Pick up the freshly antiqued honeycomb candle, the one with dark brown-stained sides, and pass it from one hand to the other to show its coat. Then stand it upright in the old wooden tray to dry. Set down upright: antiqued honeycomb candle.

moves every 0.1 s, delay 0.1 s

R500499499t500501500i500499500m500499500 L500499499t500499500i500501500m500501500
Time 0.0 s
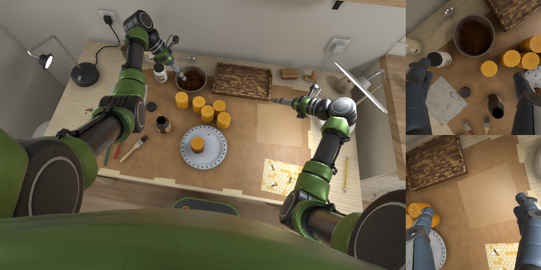C568 R591701361497589546593519469126t500425646i512574647m488574647e566653255 L469693406517595528566510426126t500575645i512426647m488426647e448633317

R498499498501499500500t500509500i500491500m500491500 L501500496t500491500i500509500m500509500
R494500495502497500500t500512500i500488500m500488500 L502503491500499500500t500488500i500512500m500512500
R487501490505494500500t500511500i500489500m500489500 L505508480500498499500t500489500i500511500m500511500
R479501485507490499500t500502500i500499500m500499500 L509513467499496499500t500498500i500502500m500502500
R471501480510486499500t500513501i500491501m500491501 L512517454499495498500t500487502i500510502m500510502
R464502476513482499500t500502500i500498500m500498500 L515520445499494498500t500497500i500502500m500502500
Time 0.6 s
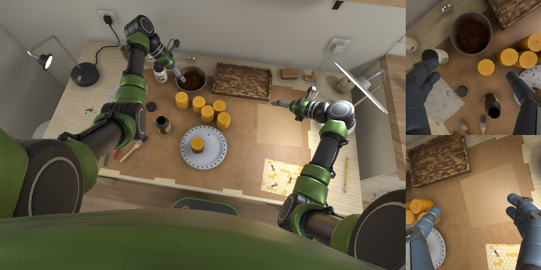C568 R589701359495587548594520474107t500437646i512561647m488561647e565653251 L470694403517595528567509427107t500563646i512438647m488438647e448637312

R460502473514480499500t500513501i500490501m500490501 L516522439499493498500t500487501i500510501m500510501
R459503472515479499500t500497499i500501499m500501499 L518523437499492498500t500503499i500499499m500499499
R459503473515479499500t500506500i500496500m500496500 L518524436499492498500t500494500i500504500m500504500
R458504473515479500500t500494499i500503499m500503499 L518524436499492498500t500506499i500496499m500496499
R458503474515479500500i500503499m500503499 L518524436499493498500i500497499m500497499
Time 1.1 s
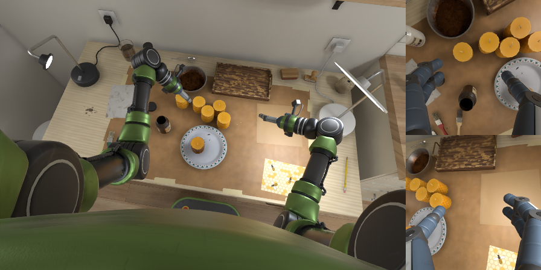C568 R572702349481576562598520506094t500445646i512556647m488556647e558655241 L477704378517595528575506434094t500555647i512444648m488444648e450650288

R458503473514479499500 L518524436498493498500
R459503473515479499500 L517525437498493498500t500502499
R459503473515479499500 L517526437498493498500
R459504473515479499500 L516528440499493498500
R459503474514479499500 L516528445499493498500
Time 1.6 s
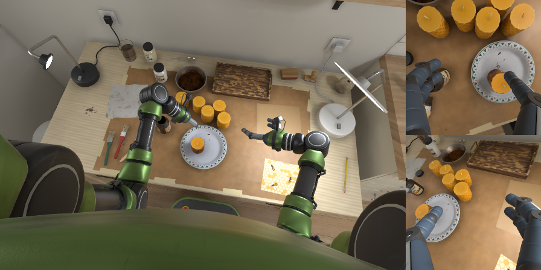C568 R555703339462563568591514538101t500440646i512558647m488558647e554654232 L484715352516595528582503442101t500559646i512442647m488442647e449655262

R461503475513480499500 L513527453499494498500
R464502477512481499500 L510525462499495498500
R471502481510485500500 L507521473
R479502486508489500500 L505515482500498499500
R487501492505493500500 L503509489
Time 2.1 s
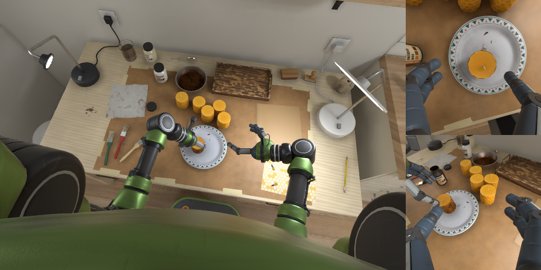C568 R539704330445551566578503563101t500440646i512558646m488558646e552654227 L490726334516595528586501449101t500559645i512442647m488442647e445654246

hold
L500501497500499500500
hold
hold
hold
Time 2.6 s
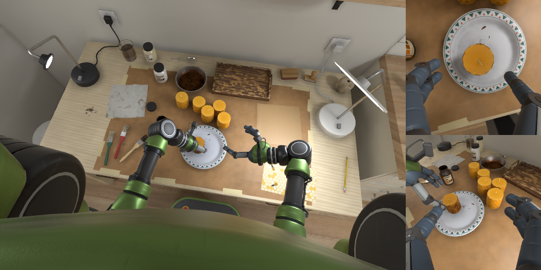C568 R535705328441548564574500568101t500440646i512558646m488558646e552654226 L490728331515595528587500451101t500559645i512442647m488442647e445654244

hold
hold
R500499498
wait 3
L500500499t500499500i500501500m500501500
L502502500t500495500i500505500m500505500
L504507501t500495500
L508514503t500495500i500505500m500505500
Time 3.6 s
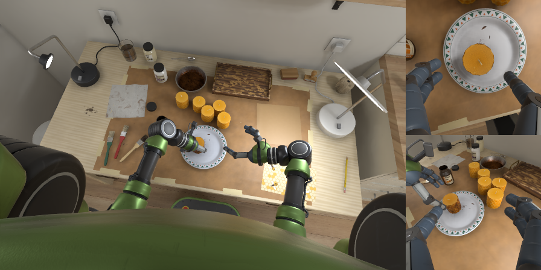C568 R535705328441548564574500568101t500440646i512558646m488558646e552654226 L490728331515595528587500451098t500558645i512443647m488443647e445654244

L511521505t500495500i500505500m500505500
L511525506t500495500i500505500m500505500
L510526507t500495500i500505500m500505500
L507523506500500499500t500495500i500505500m500505500
L506519505t500495500i500505500m500505500
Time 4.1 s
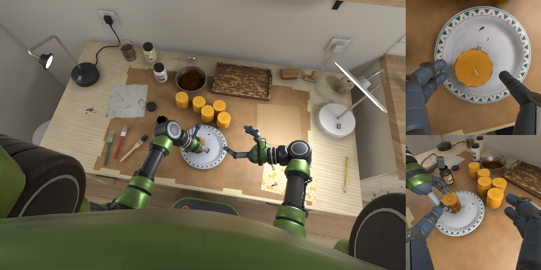C568 R535705328441548564574500568101t500440646i512558646m488558646e552654226 L494736334515595528587500451083t500550645i512450647m488450647e446654249

L504513503t500495500i500505500m500505500
L502509502t500495500i500505500m500505500
Lt500495500i500505500m500505500
Lt500495500i500505500m500505500
Lt500495500i500505500m500505500
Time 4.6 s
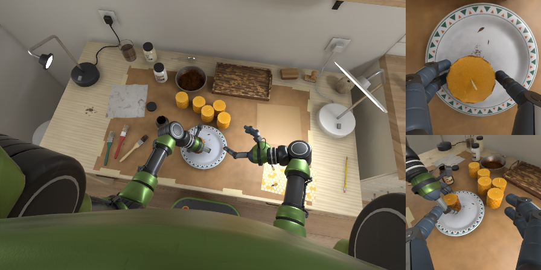C568 R535705328441548564574500568101t500440646i512558646m488558646e552654226 L496742335516595528587500451068t500543645i512458647m488458647e447655254

Lt500495500i500505500m500505500
Lt500495500i500505500m500500501
Lt500495500i500505500m500499500
Lt500501500i500505500
Lt500494499m500506499
Lt500487498i500509499m500511499
Lt500481496i500513498m500515498
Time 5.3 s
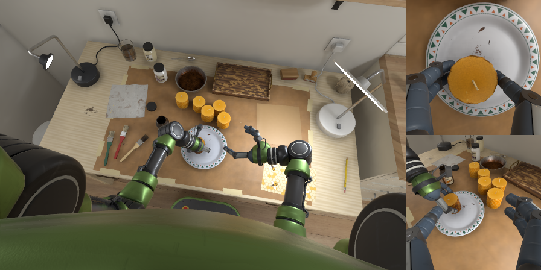C568 R535705328441548564574500568101t500440646i512558646m488558646e552654226 L496742335516595528587500451057t500537645i512464647m488461647e447655254

Li500514497
Lt500481496i500515497m500515498
R499499499 L500497499t500482496
R497500498500499500500 L500494499
R494500496500498500500 L500486499500501500500
R491500495500496500500 L501476500500503500500
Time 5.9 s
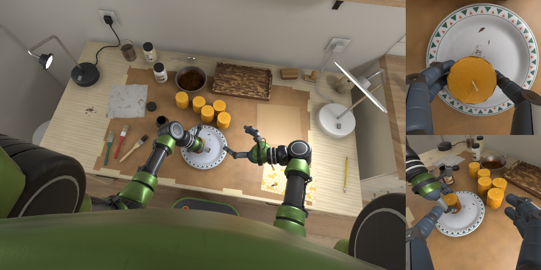C568 R535705327440548564573500568101t500440646i512558646m488558646e552654226 L496742335516595528587500451055t500535645i512465647m488462647e447655253

R487500494500495500500 L503465500500504500500
R483501495500493500500 L506455501500506500500
R480502497500492500500 L512450502500508500500
R480502500500492500500 L518448504500509501500
R482502502500493500500 L523454505500509501500
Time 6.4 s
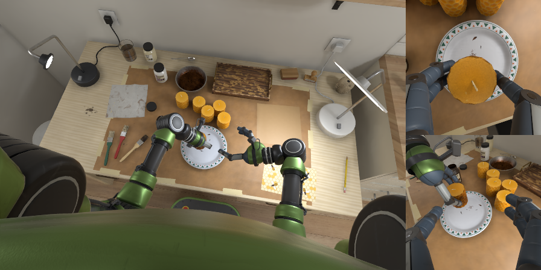C568 R529705326435548559567500574101t500440646i512558646m488558646e553654226 L499726336518595526583500444055t500535645i512465647m488462647e446654251

R485501503500494500500 L525462506500508500500
R488501502500495500500 L522473505500506500500
R492500501500496500500 L517482504500504500500
R495500500 L511489501
hold
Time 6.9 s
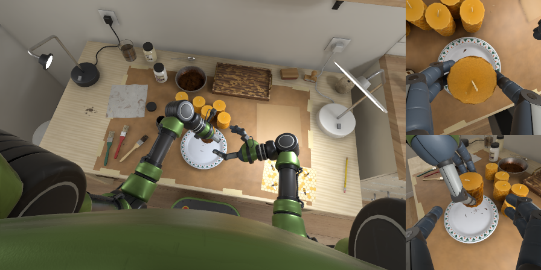C568 R523706327431549553561500579101t500440646i512558646m488558646e555654229 L507713338520595525577500437055t500535645i512465647m488462647e448655256

hold
hold
hold
R496502502t500504499i500495500m500495500
R492504505
R485509510t500504500i500495500m500495500
